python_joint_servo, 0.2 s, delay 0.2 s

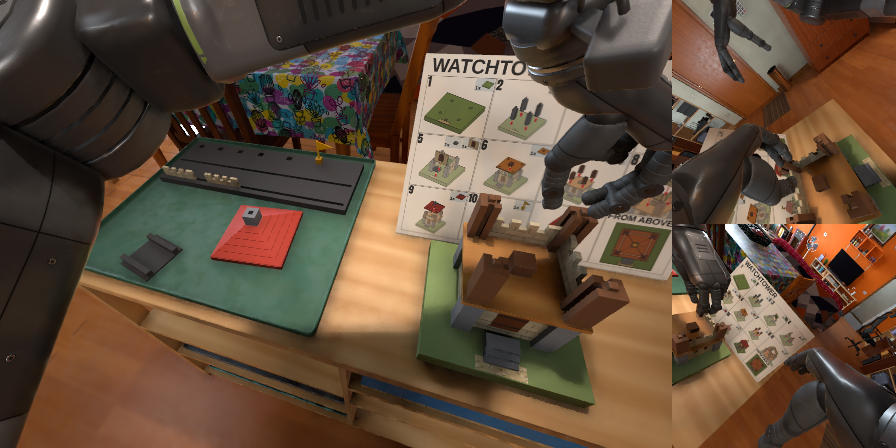R joints 150 81 -78 100 -79 104 -169, 428 -432 307, 0 0 -100, 98 22 0, 96, tips 15 -12 123, 21 106 124, 4 106 125, -13 107 122, -28 104 102. L joints 133 4 -87 78 120 -60 -18, 485 -172 221, 6 -4 -100, 3 100 -4, 21, tips 15 -29 125, 23 -65 126, 6 -65 125, -10 -39 64, -21 -39 57. Torso joints 89. Base. Camera 248 13 422, 65 16 -74, 17 -98 -6
right.servo_j([2.614, 1.418, -1.354, 1.748, -1.380, 1.807, -2.948])
right.gripper.move(0.096)
right.move_thumb(0.015, -0.012, 0.123)
right.move_index(0.021, 0.106, 0.124)
right.move_middle(0.004, 0.106, 0.125)
right.move_ring(-0.013, 0.107, 0.122)
right.move_little(-0.028, 0.104, 0.102)
left.servo_j([2.327, 0.076, -1.516, 1.367, 2.103, -1.055, -0.307])
left.gripper.move(0.021)
left.move_thumb(0.015, -0.029, 0.125)
left.move_index(0.023, -0.065, 0.126)
left.move_middle(0.006, -0.065, 0.125)
left.move_ring(-0.010, -0.039, 0.064)
left.move_little(-0.021, -0.039, 0.057)
torso.move(0.089)
base.move(0.000, 0.000, 0.000)

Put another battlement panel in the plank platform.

right.servo_j([2.614, 1.418, -1.353, 1.746, -1.380, 1.808, -2.950])
left.servo_j([2.352, 0.344, -1.614, 1.575, 2.017, -1.001, -0.112])
left.move_ring(-0.010, -0.041, 0.066)
left.move_little(-0.021, -0.039, 0.059)
